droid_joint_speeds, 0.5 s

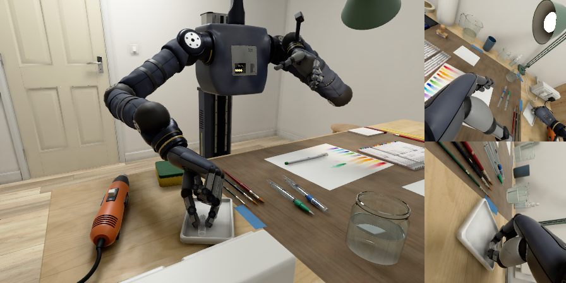R joints 27 57 -24 81 79 -42 -74, 630 -446 769, 53 -28 -80, 52 85 4, 1, tips 14 35 124, 16 57 126, 7 44 64, -10 42 57, -22 41 51. L joints 53 21 -53 143 24 -99 138, 427 -34 1009, 29 -86 -42, -87 -42 26, 96, tips 15 12 123, 21 -106 124, 4 -106 125, -13 -107 122, -28 -104 102. Torso joints 588. Camera 975 -616 1043, -83 46 -31, 48 88 0

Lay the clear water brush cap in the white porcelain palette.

[0.00, 0.00, 0.00, 0.00, 0.00, 0.00, 0.00, 0.90, -0.003, -0.023, 0.002, -0.002, 0.022, 0.003, 0.000, 0.001, -0.003, 0.000, 0.000, -0.002, -0.001, 0.000, -0.003, 0.00, 0.00, 0.00, 0.00, 0.00, 0.00, 0.00, 0.00, 0.000, 0.000, 0.000, 0.000, 0.000, 0.000, 0.000, 0.000, 0.000, 0.000, 0.000, 0.000, 0.000, 0.000, 0.000, 0.000]
